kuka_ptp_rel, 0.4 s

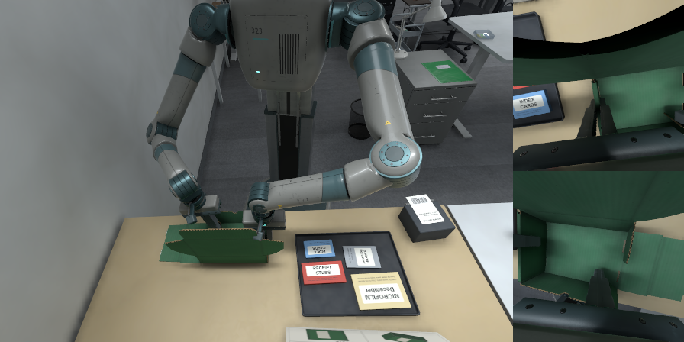R joints 33 29 -48 101 52 -95 35, 530 -150 54, -4 17 -98, 24 -95 -18, 0. L joints 71 19 -107 94 68 -69 97, 536 42 47, 1 -1 -100, 25 -97 1, 9. Torso joints 846. Base. Camera 924 197 883, -62 -25 -74, -28 96 -9

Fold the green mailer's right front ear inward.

R: PTP_REL {A1 5.88, A2 3.05, A3 2.13, A4 -5.53, A5 3.42, A6 -2.63, A7 -6.16}
L: PTP_REL {A1 0.03, A2 -0.02, A3 -0.01, A4 0.10, A5 -0.04, A6 -0.06, A7 0.13}
L: GRIP(0.0)
